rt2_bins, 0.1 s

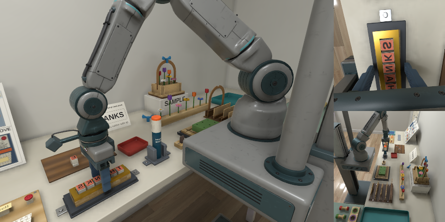R 279 425 39, 0 0 -100, 100 2 0, 62. Base. Camera -141 550 385, 71 -62 -34, -66 -75 0

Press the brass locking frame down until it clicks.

0 128 128 134 128 128 128 110 128 128 128
